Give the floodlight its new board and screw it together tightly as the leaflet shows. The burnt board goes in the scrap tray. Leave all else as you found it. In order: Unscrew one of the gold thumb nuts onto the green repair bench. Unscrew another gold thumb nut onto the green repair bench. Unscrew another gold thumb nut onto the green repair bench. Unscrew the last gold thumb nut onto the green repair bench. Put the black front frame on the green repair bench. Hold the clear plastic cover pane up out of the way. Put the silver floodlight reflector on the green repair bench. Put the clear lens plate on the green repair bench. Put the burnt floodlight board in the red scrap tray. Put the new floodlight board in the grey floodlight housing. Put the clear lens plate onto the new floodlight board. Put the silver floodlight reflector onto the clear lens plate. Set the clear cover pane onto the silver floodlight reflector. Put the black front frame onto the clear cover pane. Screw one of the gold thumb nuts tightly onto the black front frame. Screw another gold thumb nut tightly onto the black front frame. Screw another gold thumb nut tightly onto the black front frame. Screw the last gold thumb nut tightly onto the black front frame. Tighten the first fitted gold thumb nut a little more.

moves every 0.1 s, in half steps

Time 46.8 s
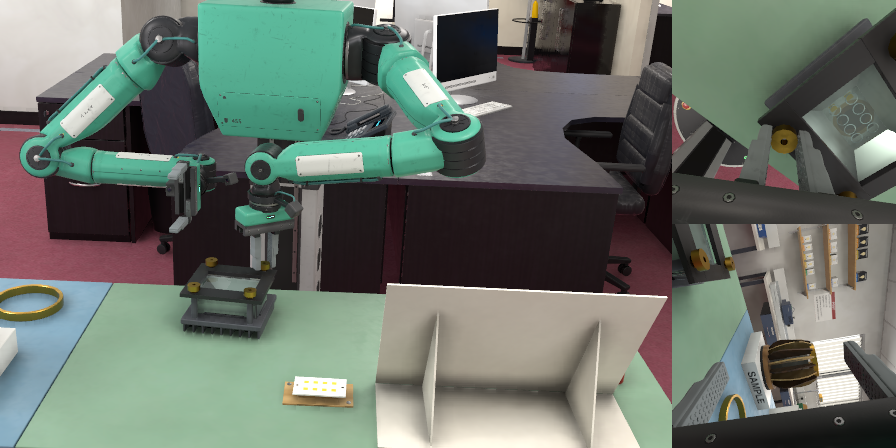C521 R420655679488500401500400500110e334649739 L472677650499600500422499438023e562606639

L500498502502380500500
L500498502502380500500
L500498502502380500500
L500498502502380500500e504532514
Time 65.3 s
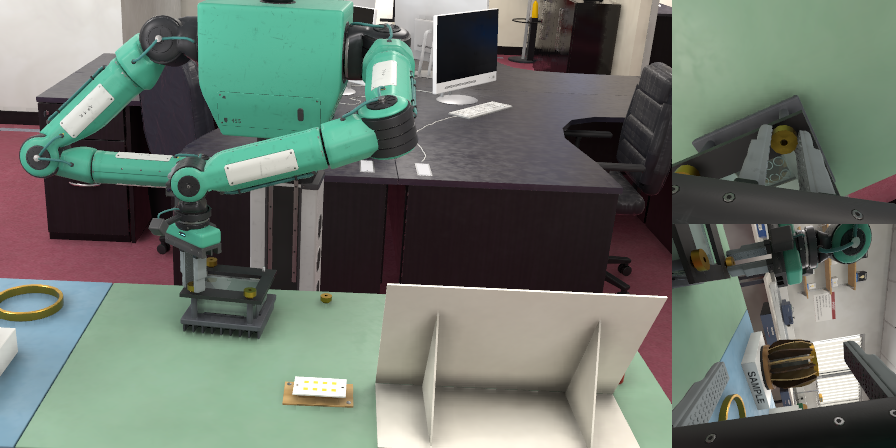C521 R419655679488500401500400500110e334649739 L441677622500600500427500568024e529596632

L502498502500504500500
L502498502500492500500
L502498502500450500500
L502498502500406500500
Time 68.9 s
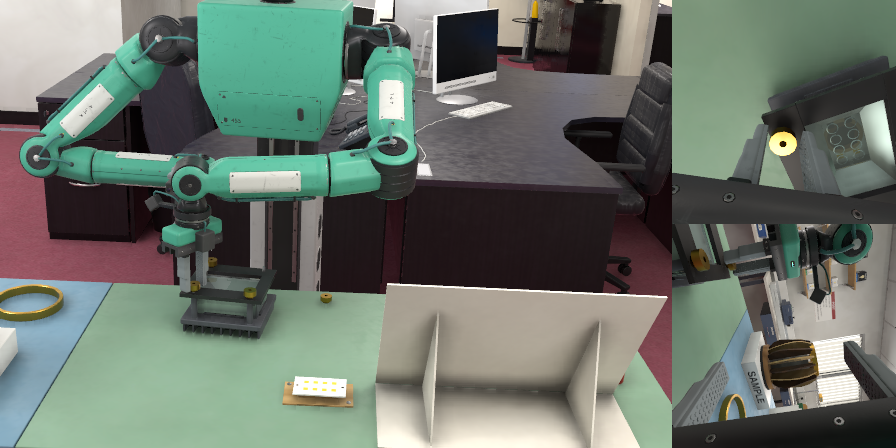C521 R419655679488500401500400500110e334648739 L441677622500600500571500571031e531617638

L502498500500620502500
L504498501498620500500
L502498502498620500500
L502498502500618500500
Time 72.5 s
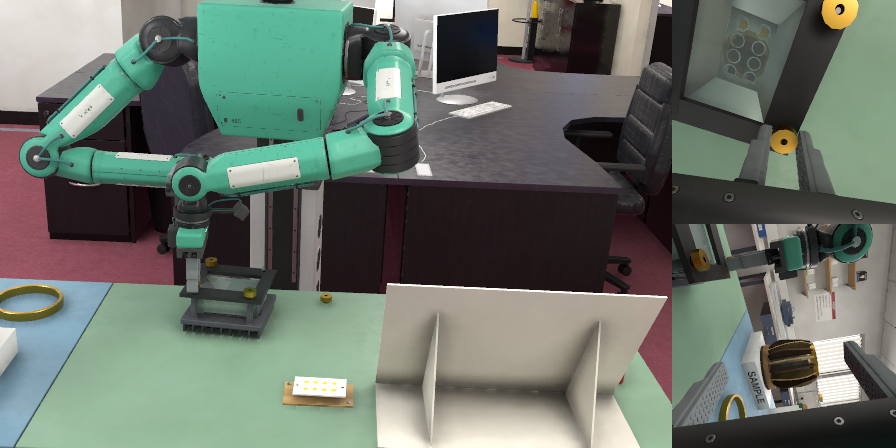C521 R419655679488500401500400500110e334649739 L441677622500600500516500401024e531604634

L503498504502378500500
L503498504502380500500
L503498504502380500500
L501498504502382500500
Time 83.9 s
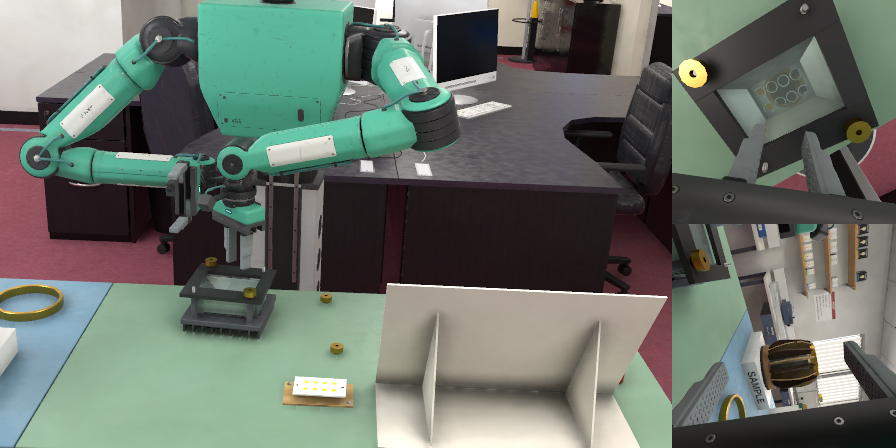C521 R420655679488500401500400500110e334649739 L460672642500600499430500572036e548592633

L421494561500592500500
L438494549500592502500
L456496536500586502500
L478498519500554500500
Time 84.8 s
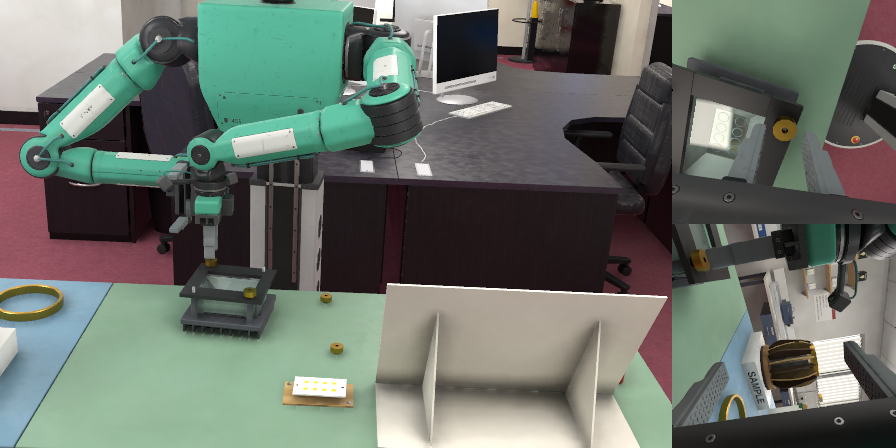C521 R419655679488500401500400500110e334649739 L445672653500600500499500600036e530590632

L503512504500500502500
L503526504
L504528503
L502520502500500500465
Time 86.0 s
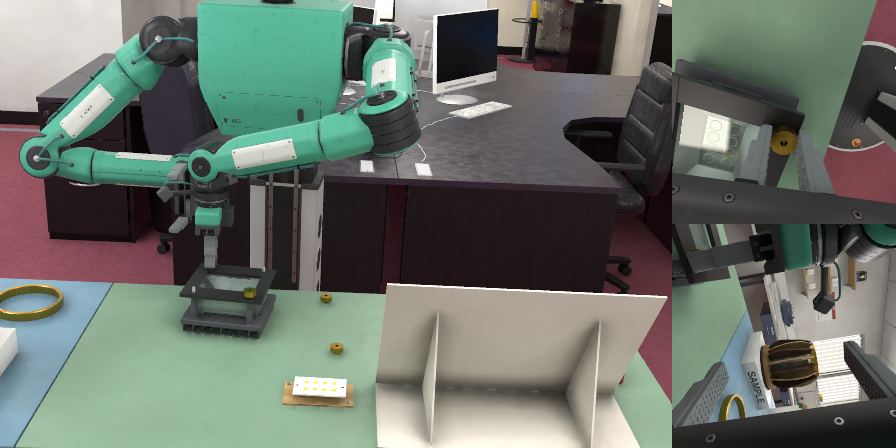C521 R419655679488500401500400500110e334649739 L445678653500600500498500600024e529594632

L502500502500450500500
L502498502500404500500
L502498502500384500500
L503498504500380500500
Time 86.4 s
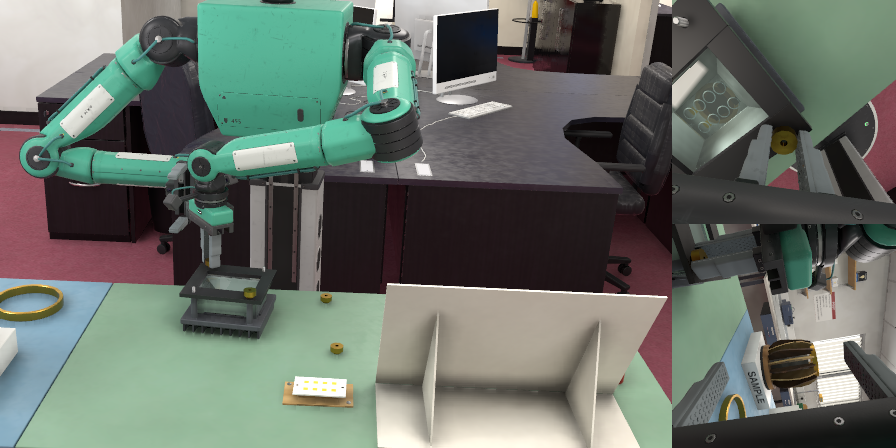C521 R419655679488500401500400500110e334649739 L445678653500600499435500576024e530598633

L503498504500380500500
L503498504500380502500
L503498504500380502500
L501498504502380500500
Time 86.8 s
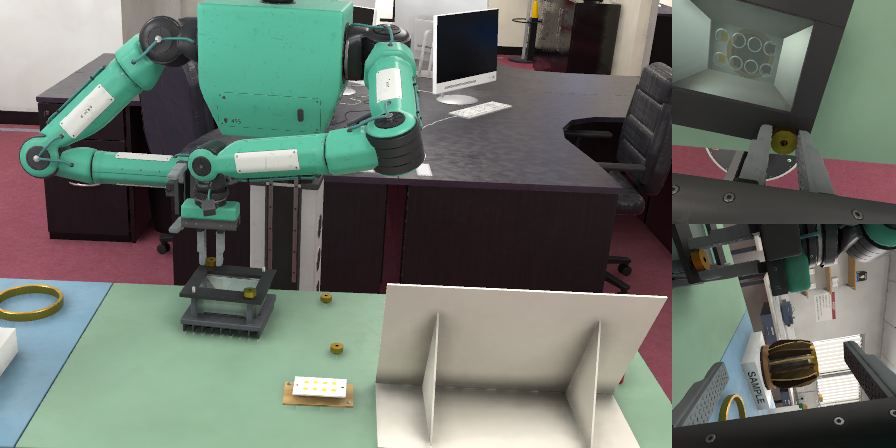C521 R419655679488500401500400500110e334649739 L445678653500600499400500497023e532604634

L501498504502382500500
L501498504500380502500
L501498504500380502500
L501498504500380500500
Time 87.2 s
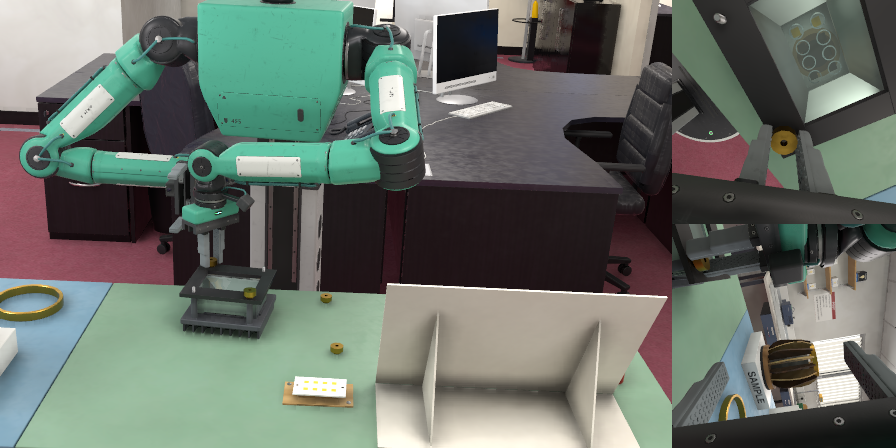C521 R419655679488500401500400500110e334649739 L445678653501600499440500420023e534611636

L501498504500380500500
L499498504500380500500
L499498504500382502500
L499498504500382502500
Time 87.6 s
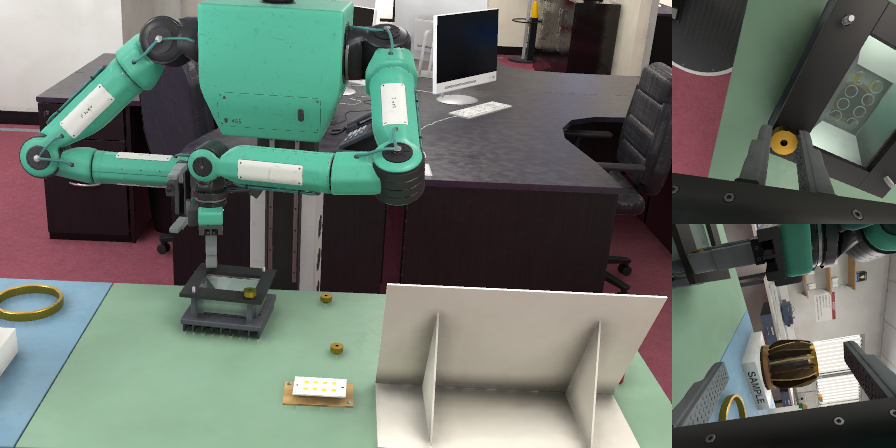C521 R420655679488500401500400500110e334649739 L445678653501600500525499403023e535620639

L498496502500380500500
L498496502500380500500
L498496502500382502500
L498496502500382502500
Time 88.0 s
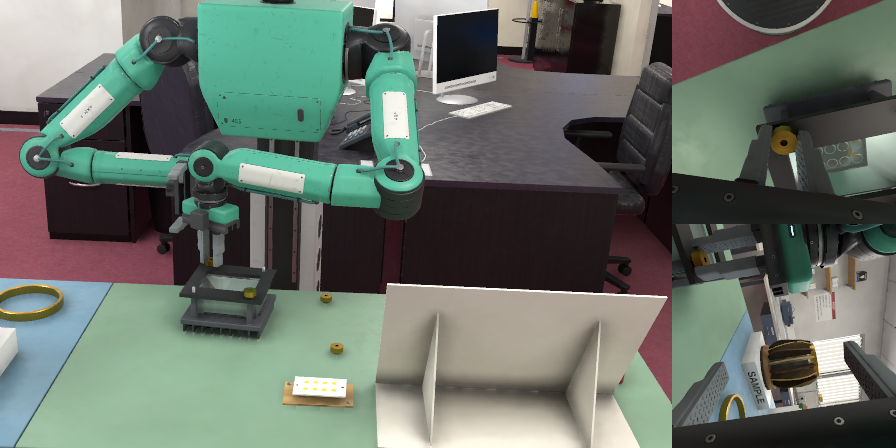C521 R419655679488500401500400500110e334649739 L445678653501600500591499459023e536629644

L498496502500380502500
L498496502500382500500
L498496502502380500500e498522514
L498496502502380500500e499514510
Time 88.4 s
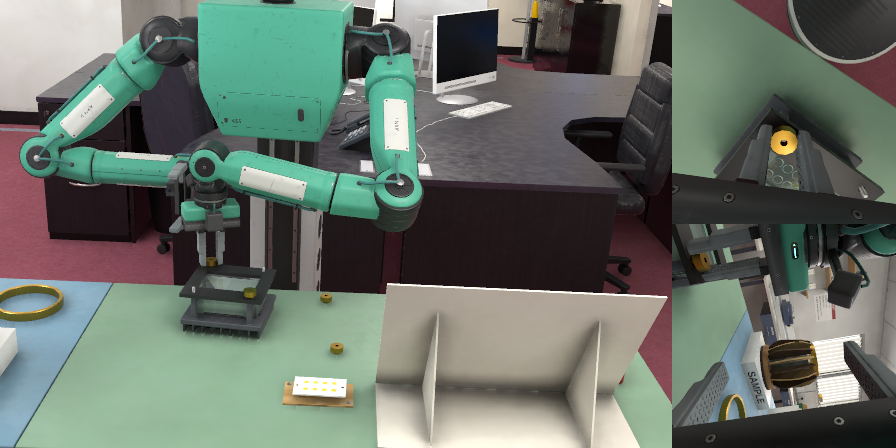C521 R420655679488500401500400500110e334649739 L445678653500600501589499545023e535637649

L498496502500380500500
L500496502500388500500
L500496502500430500500
L500496502500476500500
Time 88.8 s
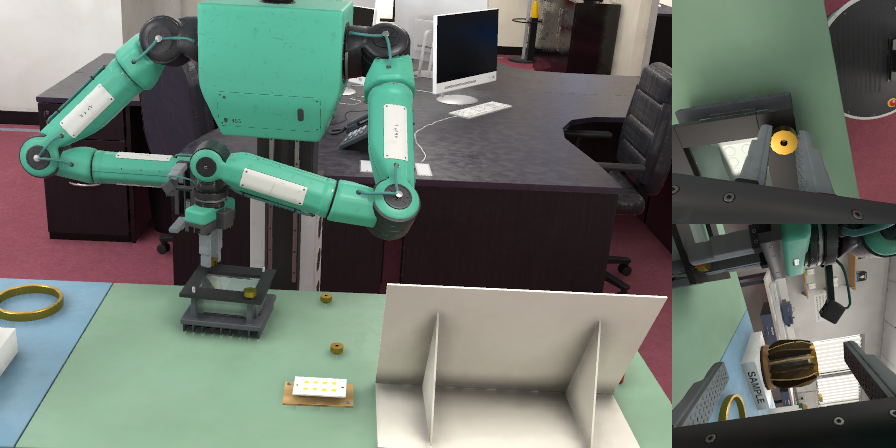C521 R419655679488500401500400500110e334649739 L445678653500600500545500589023e534644654

hold
hold
L501496504500550502510
L501496504500600502508
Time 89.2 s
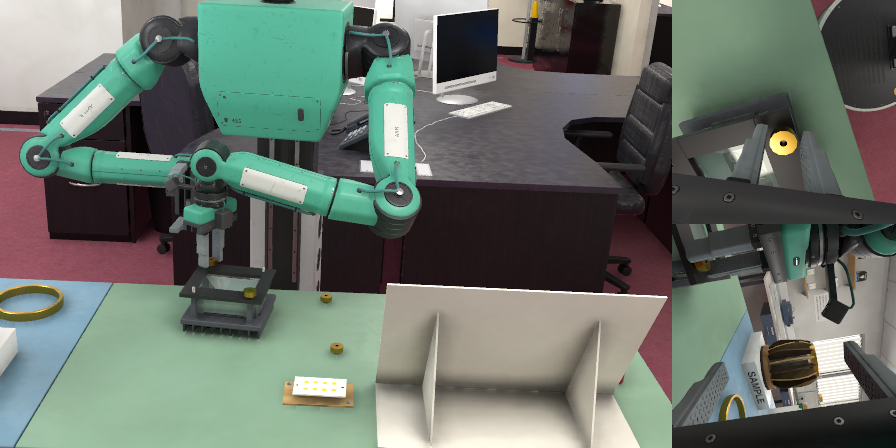C521 R419655679488500401500400500110e334649739 L445678653500600500564500577033e535642653

L502498502500620500500
L502498500500620500500
L502498502500618500500
L504498501498618502500
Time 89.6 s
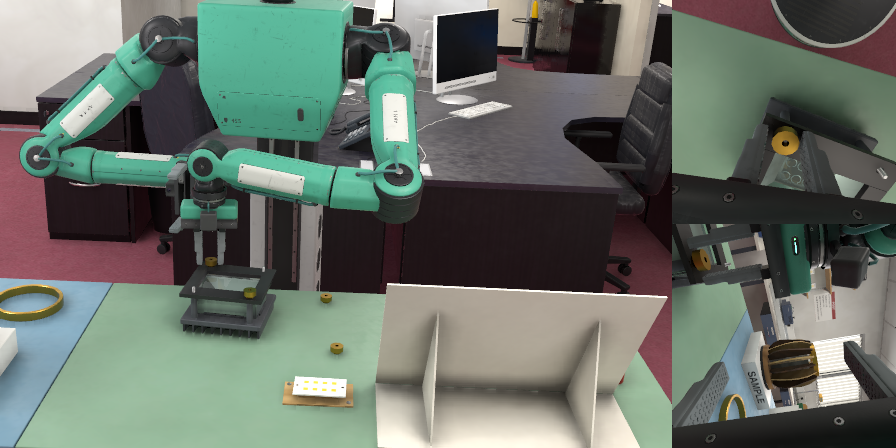C521 R419655679488500401500400500110e334649739 L445678653501600500600499497031e535631645

L504498501498620502500
L502498502500618500500
L502498502500618500500
L502498502500618502500
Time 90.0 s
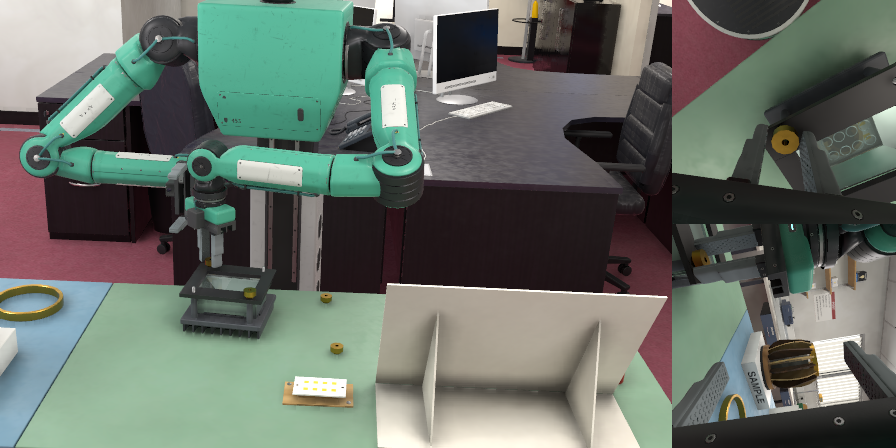C521 R419655679488500401500400500110e334649739 L445678653501600500569499428031e535622640

L502498502500620502500
L502498502500620500500
L502498502500620500500
L502498502500620502500
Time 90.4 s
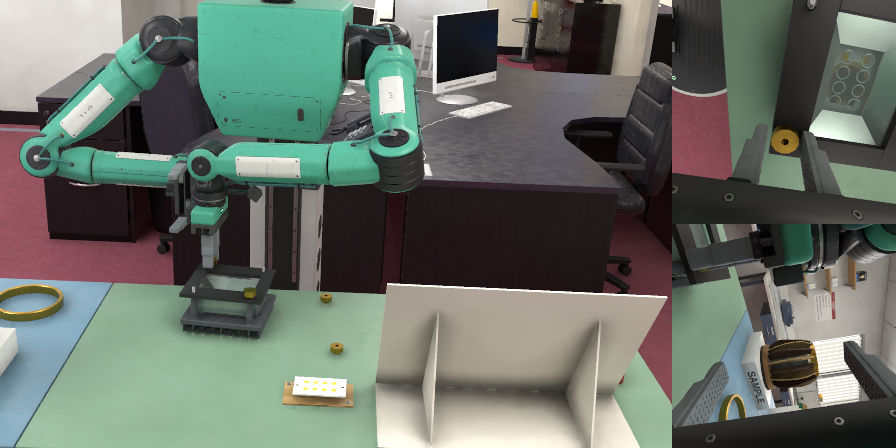C521 R419655679488500401500400500110e334649739 L445678653501600500476500403031e534613637

L502498502500620502500
L504498501500620500500
L502498502500618500500
L502498502500618502500
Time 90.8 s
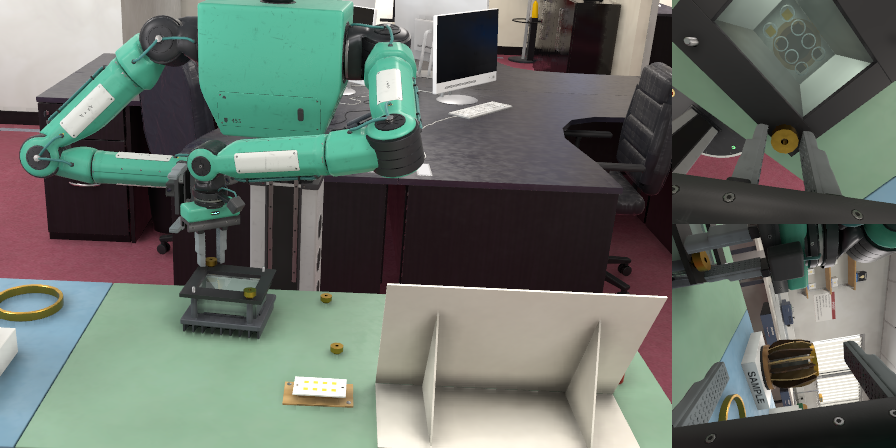C521 R419655679488500401500400500110e334649739 L445677653500600500409500459031e532605634

L502498502500620502500
L504500499498618500500
L502498502500620500500
L502498502500620500500
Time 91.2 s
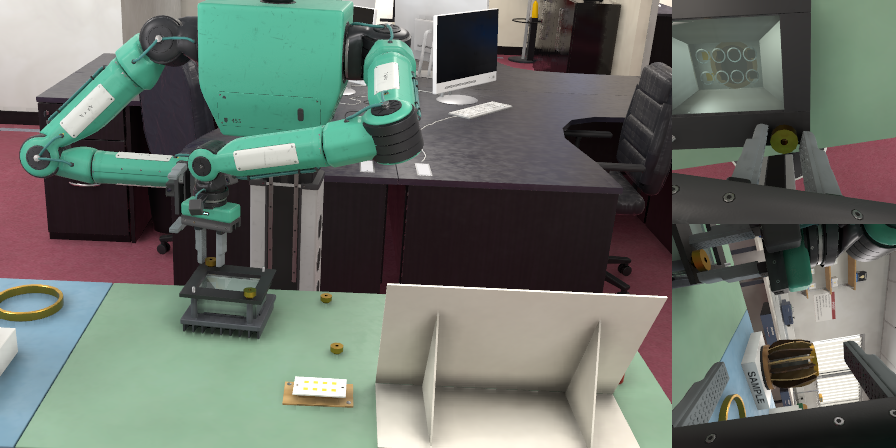C521 R419655679488500401500400500110e334649739 L445677653500600500411500545031e531599633

L502498502500620500500
L502498502500610500469
L502498502500568500500
L502498502500524500500
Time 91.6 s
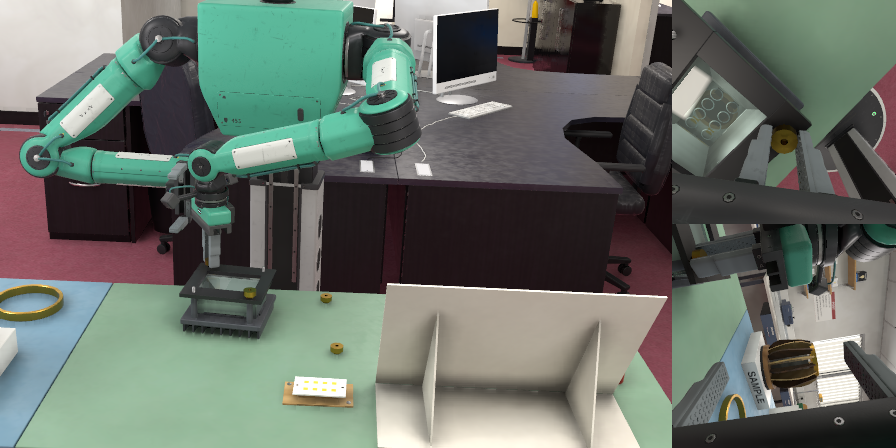C521 R419655679488500401500400500110e334649739 L445678653500600500455500590023e529594632

L502498502500504500500
L502498502500492500500
L502498502500450500500
L502498502500404500500
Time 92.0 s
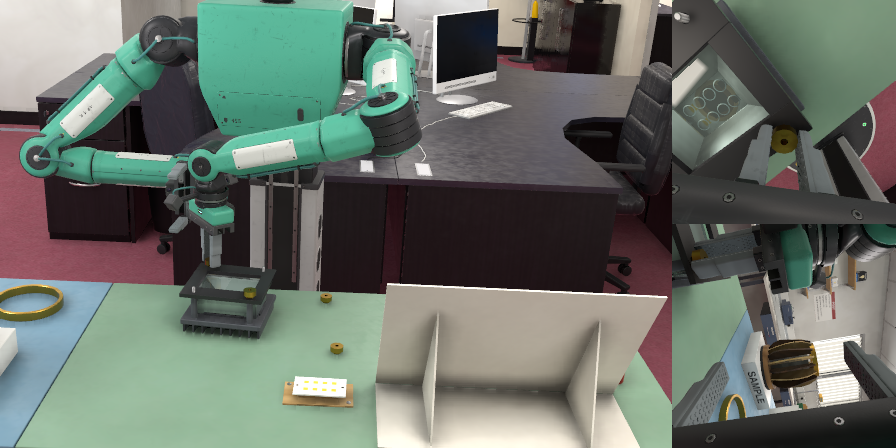C521 R419655679488500401500400500110e334649739 L445678653500600500435500576023e530595632

L502498502500384500500
L502498502500382500500
L502498502500380500500
L502498502500382500500
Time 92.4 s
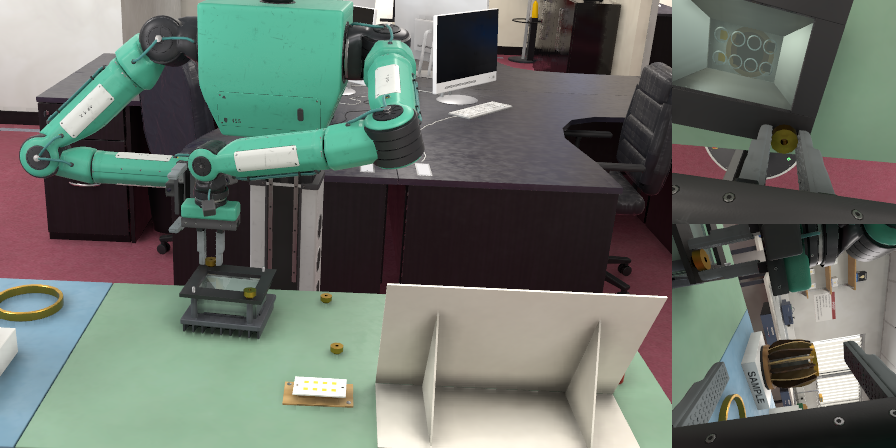C521 R419655679488500401500400500110e334649739 L445678653500600500400500496023e532601633

L502498502500380500500
L502498502500380500500
L502498502500380500500
L502498502502380500500
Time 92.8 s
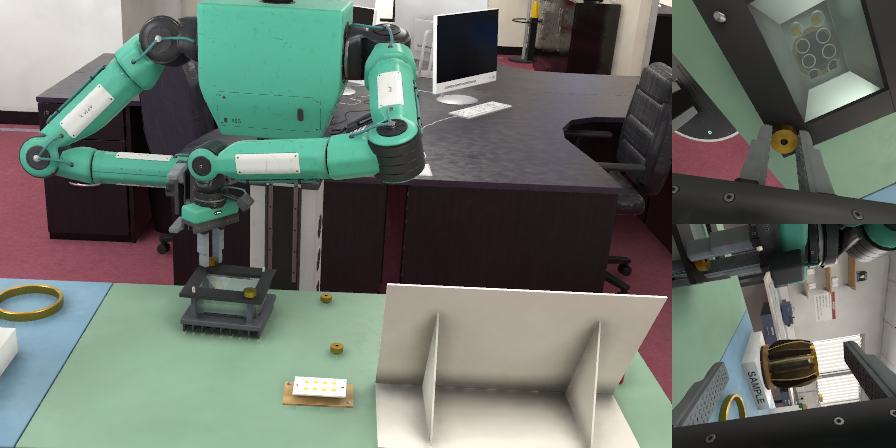C521 R419655679488500401500400500110e334649739 L445678653500600499440499420023e533608635

L502498502502380500500
L502496502502380500500
L503496504502380500500
L503496504502380500500
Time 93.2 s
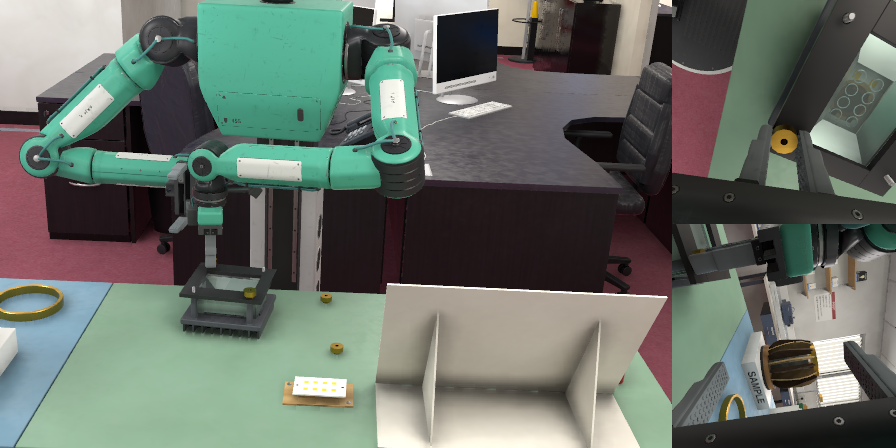C521 R419655679488500401500400500110e334649739 L445678653500600499525499403023e535616638

L503496504502380500500
L503496504502380500500
L501496504502380500500
L501496504502380500500
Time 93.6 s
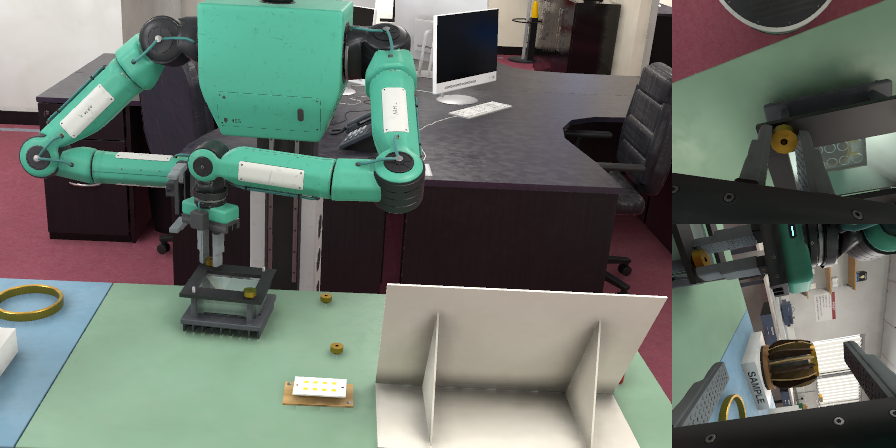C521 R419655679488500401500400500110e334649739 L445678653501600500591499460023e536625642

L501496504502380500500
L501496504502380500500
L499496504502380500500
L499496504502390500500
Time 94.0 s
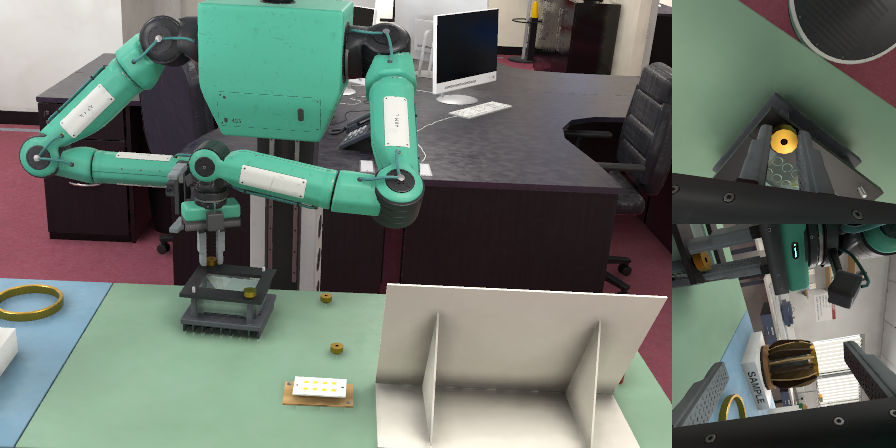C521 R419655679488500401500400500110e334649739 L445678653500600500593500537023e536635647

L499496504502430500500
hold
hold
hold
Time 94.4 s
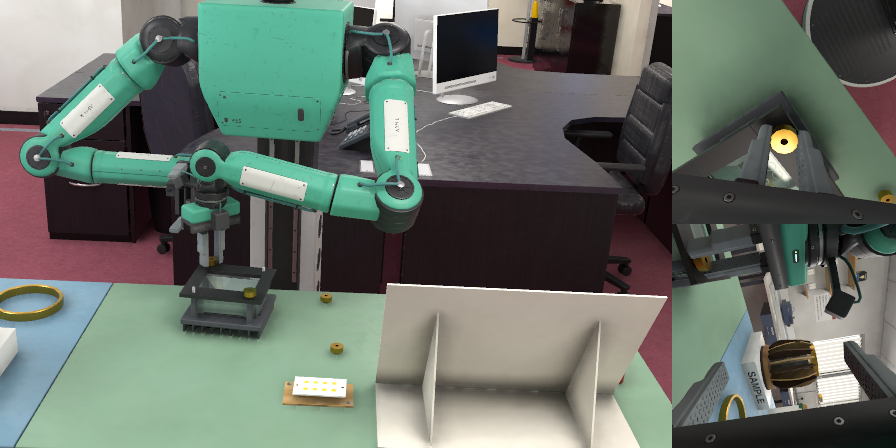C521 R420655679488500401500400500110e334649739 L445678653500600500577500563023e535638650

L499496504500550502510
L499496504500600502508
L501496504500620500500
L502498502500620500500
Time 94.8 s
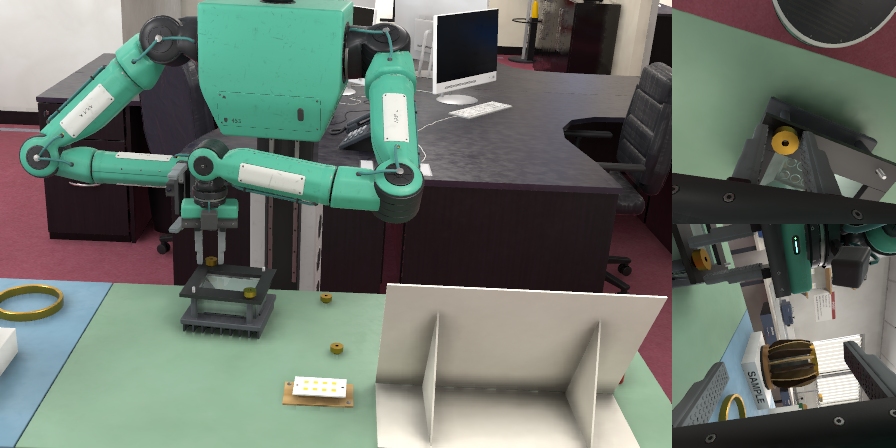C521 R419655679488500401500400500110e334649739 L445677653501600500600499498031e535631645

L502500502500620500500
L504500501500620502500
L502498502500620502500
L502498502500618502500
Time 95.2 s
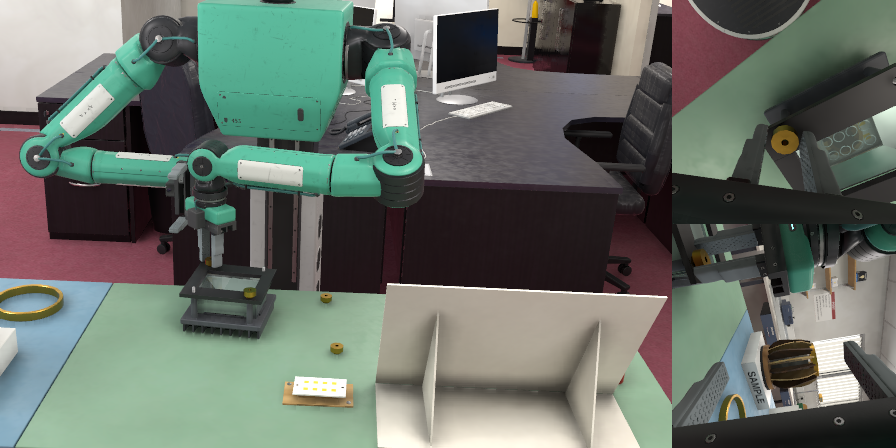C521 R419655679488500401500400500110e334649739 L445677653501600500561500421031e535621640

L502498502500618500500
L502498502500620500500
L502498502500620502500
L502498502500620502500
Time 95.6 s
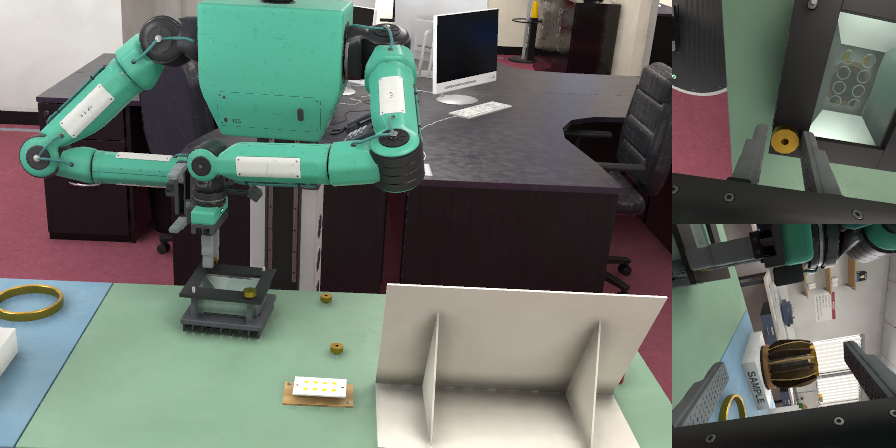C521 R419655679488500401500400500110e334649739 L445677653500600500476500403031e534613637

L504498501498620502500
L502498502500620500500
L502498502500620500500
L502498502500620500500
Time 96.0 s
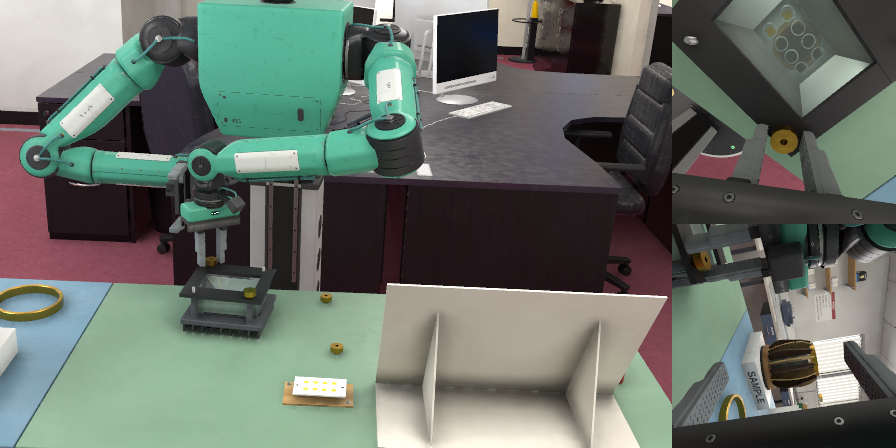C521 R419655679488500401500400500110e334649739 L445677653500600499415500448031e532605634

L502498502500620500500
L502498500500620500500
L502498502500620502500
L502498502500620502500
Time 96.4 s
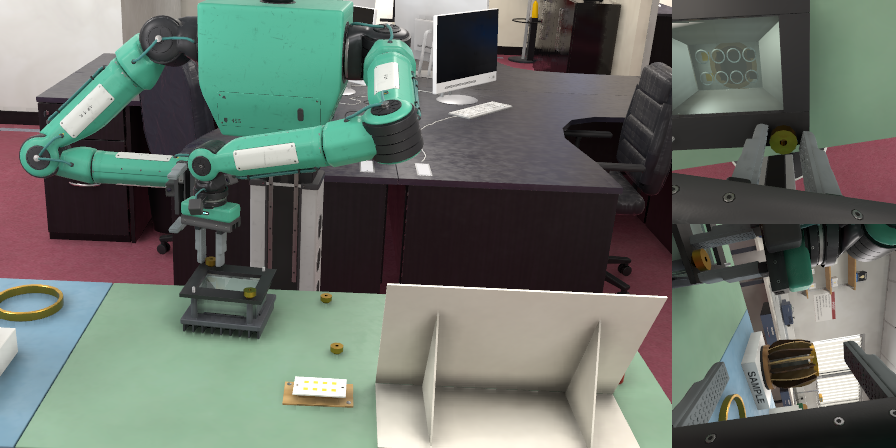C521 R419655679488500401500400500110e334649739 L445677653499600500410500545031e531598633

L504498501500618500500
L502498502500612500469
L502498502500572500500
hold
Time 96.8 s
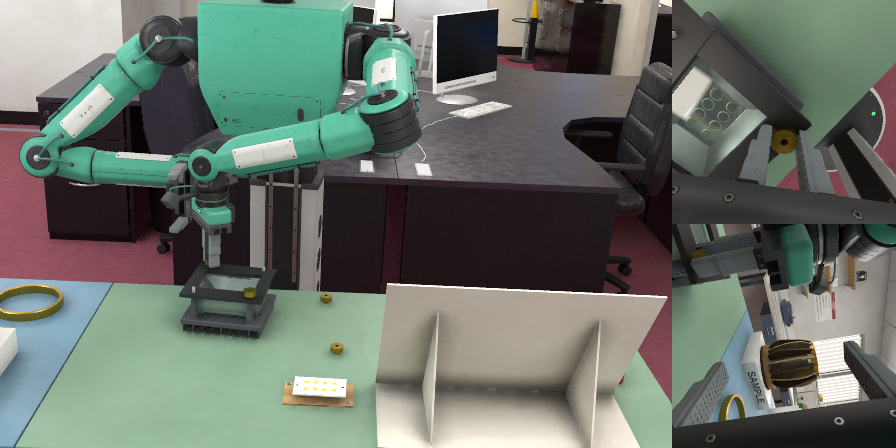C521 R419655679488500401500400500110e334649739 L445677653500600500456500590023e530594632

L502498502500504500500
L502498502500492500500
L502498502500450500500
L502498502500406500500
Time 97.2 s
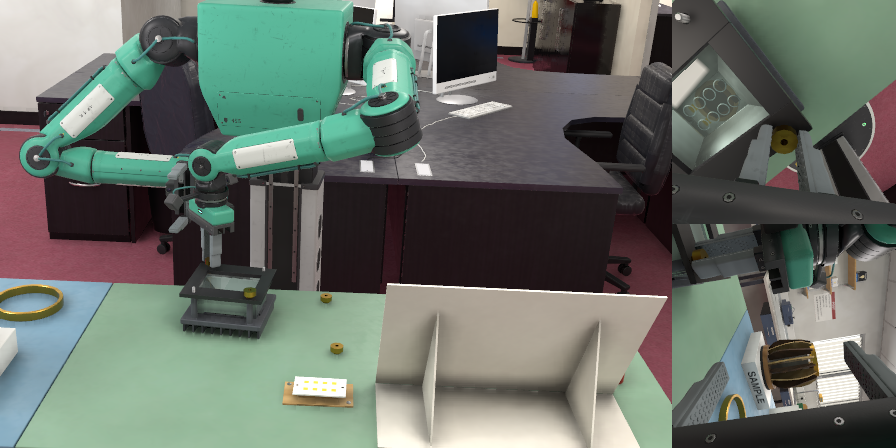C521 R419655679488500401500400500110e334649739 L445677653500600500435500576023e530595632

L500498502500384500500
L502498502500382500500
L502498502500380500500
L502498502500380500500
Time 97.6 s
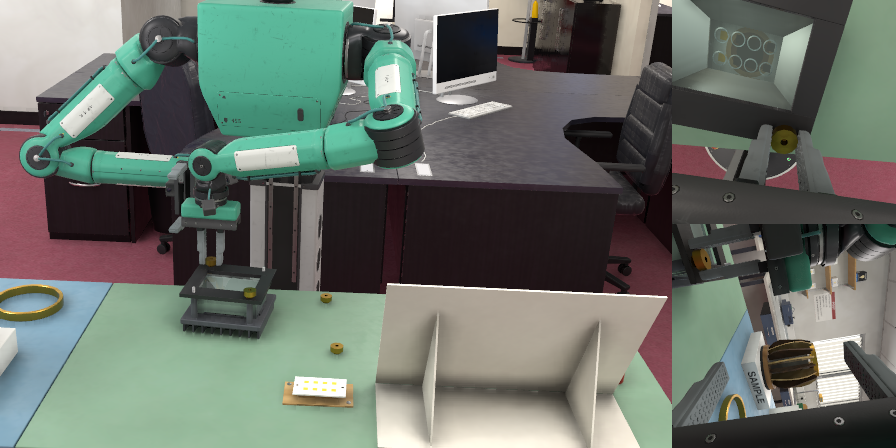C521 R419655679488500401500400500110e334649739 L445677653500600499400500508023e532601633

L502498502500380500500
L502498502502380500500
L502496502502380500500
L502496502502380500500
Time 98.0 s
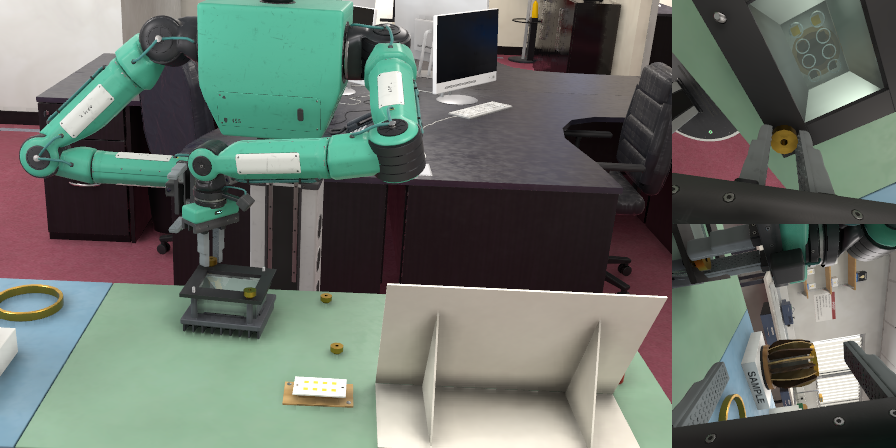C521 R419655679488500401500400500110e334649739 L445677653500600499440499420023e534608635

L502496502500380498500
L502496502502380498500e501528510
L502496502502380500500
L503496504500380500500
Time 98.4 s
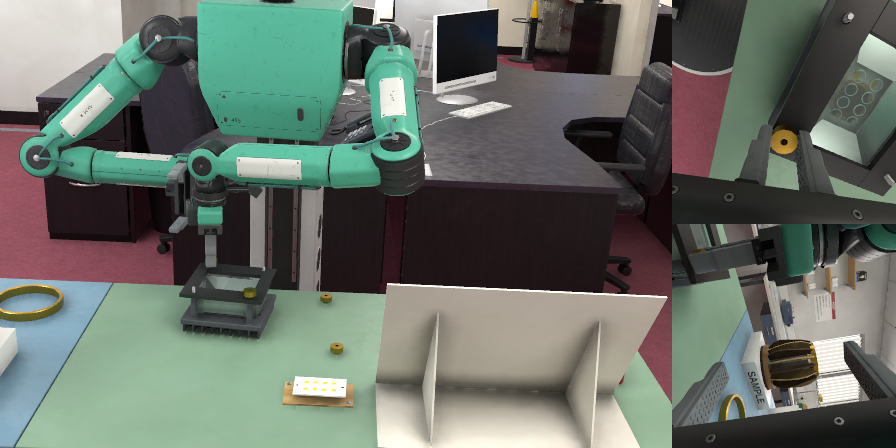C521 R419655679488500401500400500110e334648739 L445677653501600500525500403023e535615637

L501496504500380500500
L501496504502382500500
L501496504502380500500
L501496504500382500500
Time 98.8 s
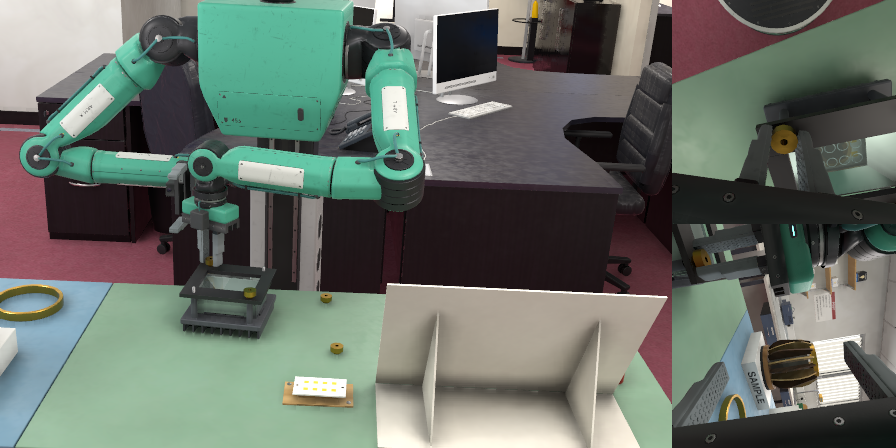C521 R419655679488500401500400500110e334648739 L445677653501600500591499459023e535623641

L501496504500382500500
L501496504502380500500
L499496504502380500500
L499496504502380500500
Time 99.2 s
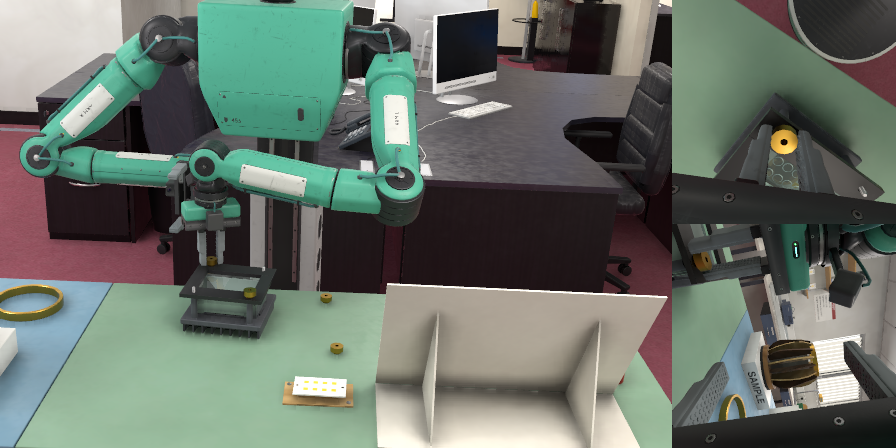C521 R420655679488500401500400500110e334648739 L445677653500600500589500545023e536633646

L499494504502382500500
L499494504502388500500
L499494504500430500500
L499494504500476502500
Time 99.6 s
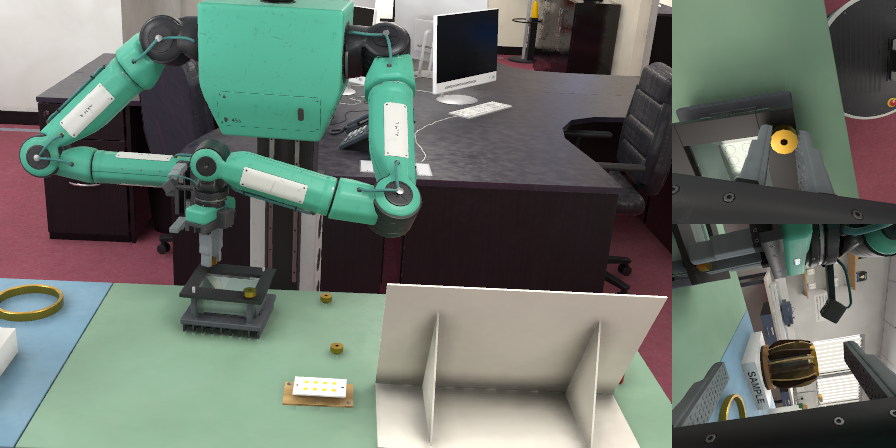C521 R419655679488500401500400500110e334648739 L445678653500600500544500590023e535642652

hold
hold
L499496504500550502510
L499496504500600502508
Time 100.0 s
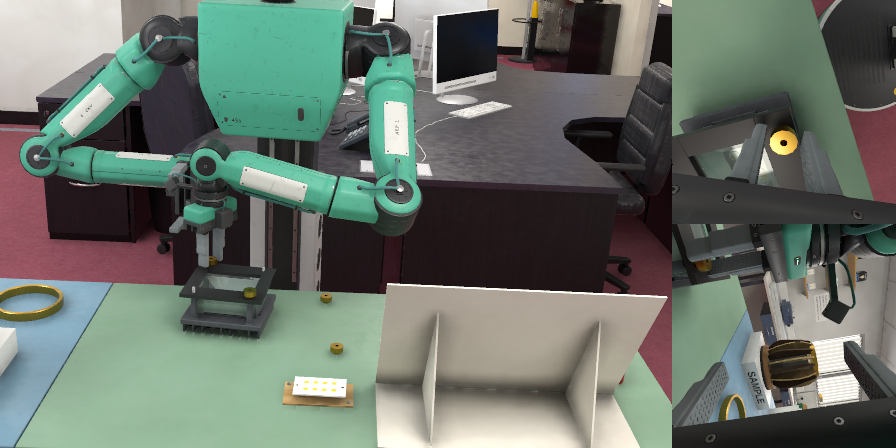C521 R419655679488500401500400500110e334648739 L445677653500600500564500577033e535640651

L500496502500620500500
L502498502500620500500
L504498501500620502500
L504498501500620502500
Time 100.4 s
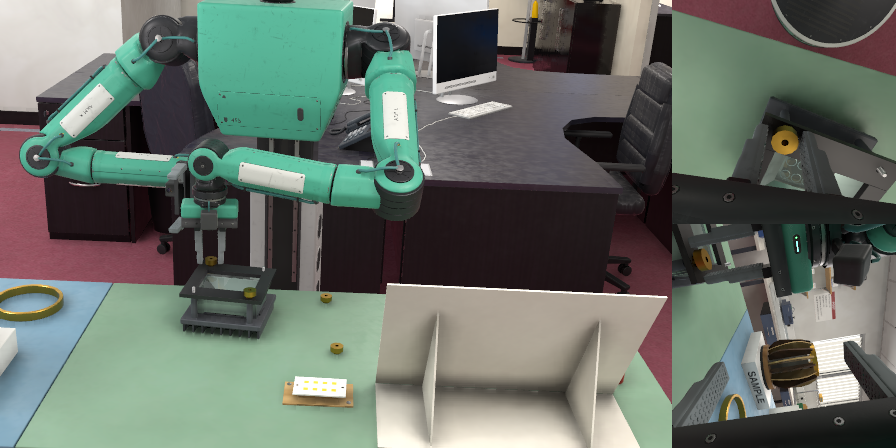C521 R419655679488500401500400500110e334648739 L445677653500600501600500498031e536630644

L502498502500618502500
L502500502500620500500
L502500502498620500500
L502498502498620502500
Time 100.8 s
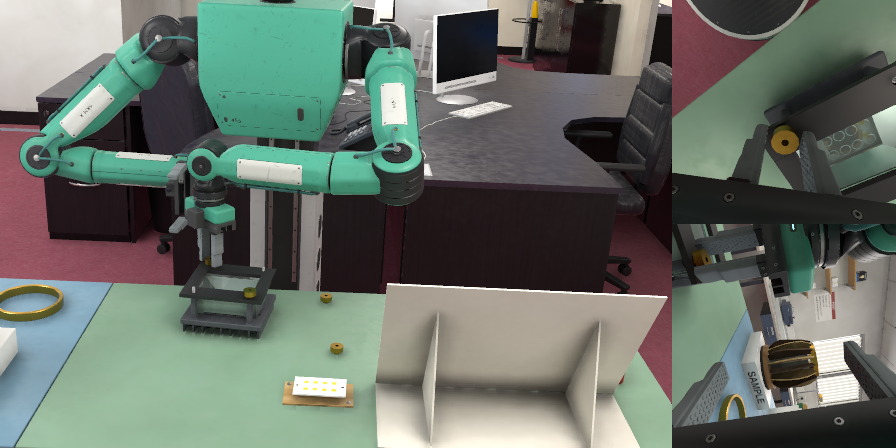C521 R419655679488500401500400500110e334648739 L445677653501600500569499428031e535620640

L502498502500620502500
L504498501500618500500
L502498502500620500500
L502498502500620500500
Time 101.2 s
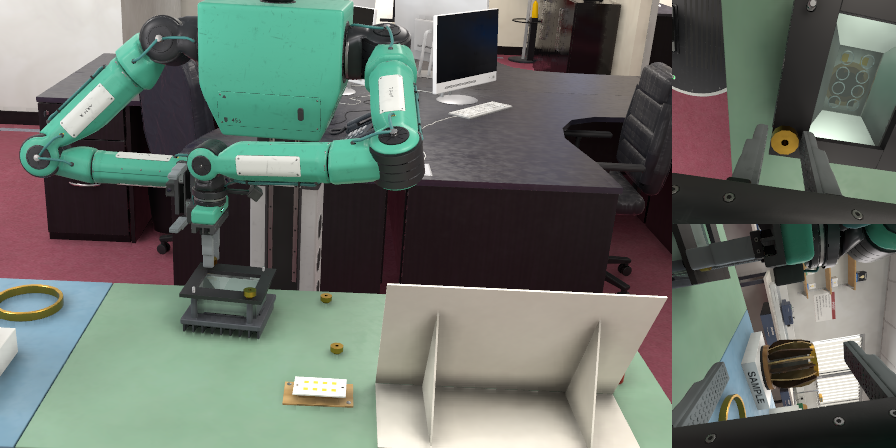C521 R419655679488500401500400500110e334648739 L445677653501600500476500403031e534612636

L502498502500620502500
L502498502500620502500
L502498502500620500500
L502498502500620500500
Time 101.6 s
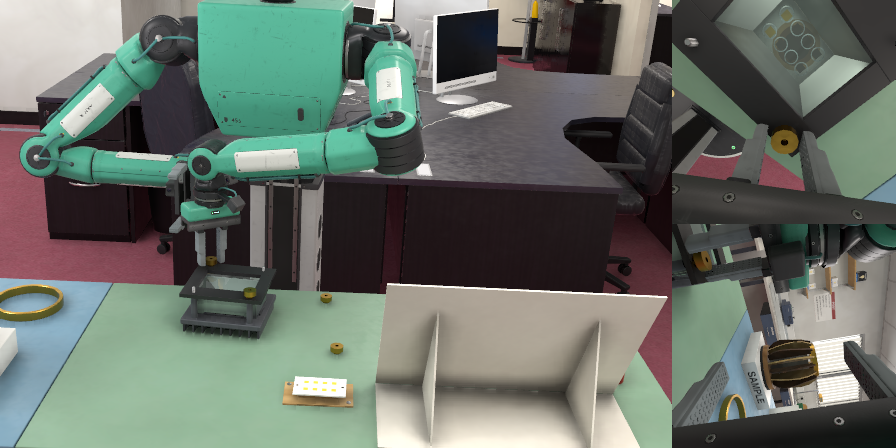C521 R419655679488500401500400500110e334648739 L445677653500600499414500449031e532604634

L502498502500618500500
L502498502500618500500
L502498502500618500500
L502498502500620502500
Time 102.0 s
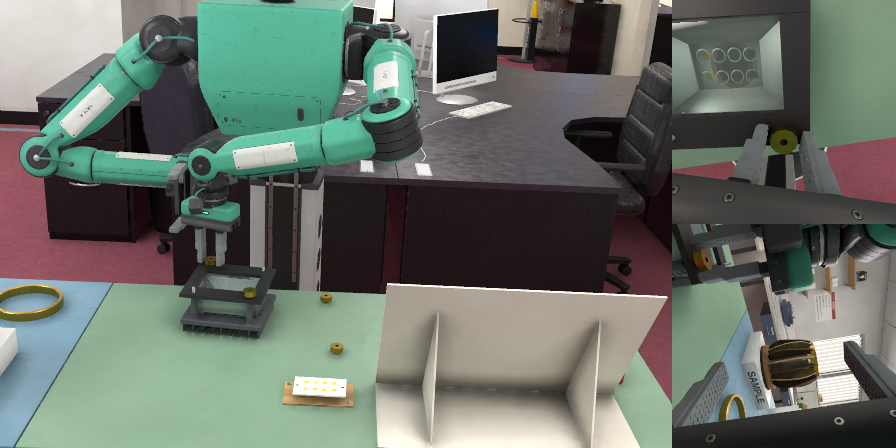C521 R419655679488500401500400500110e334648739 L445677653500600500411500545031e531597633

L502498502500620500500
L502498502500612500469
L502498502500570500500
hold
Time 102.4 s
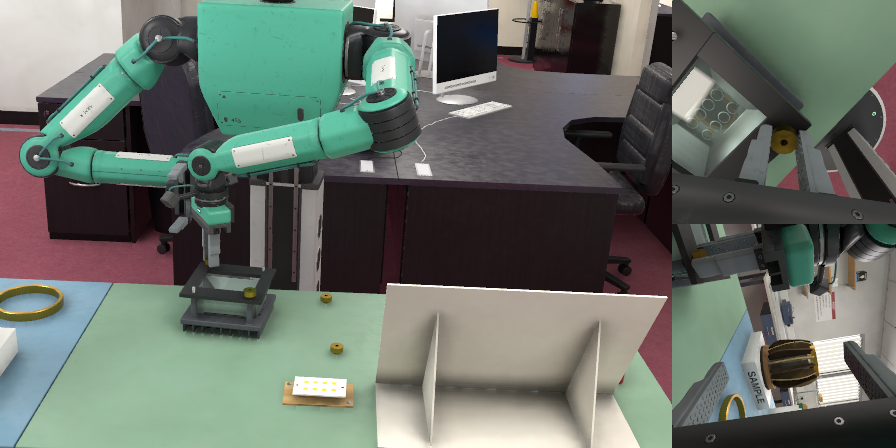C521 R419655679488500401500400500110e334648739 L445677653500600500455500589024e529593632

hold
L502498502500492500500
L502498502500450500500
L502498502500406500500
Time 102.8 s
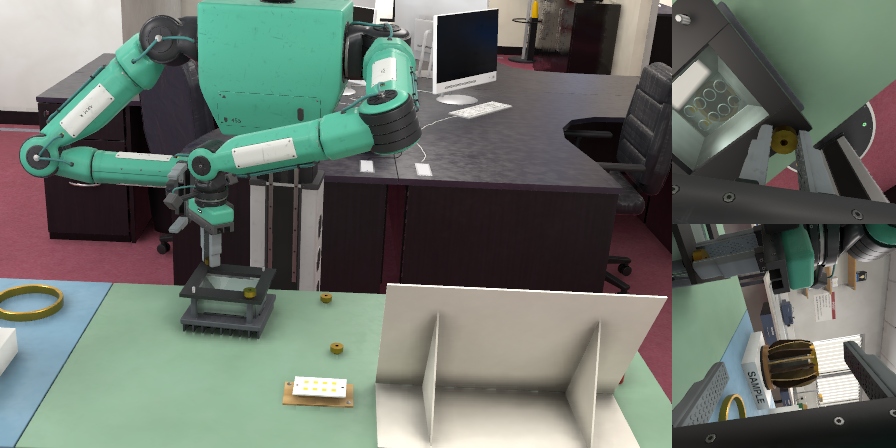C521 R419655679488500401500400500110e334648739 L445677653500600500443500582023e529594632

L502498502500384500500
L502498502500380500500
L502498502500378500500
L502498502500380500500
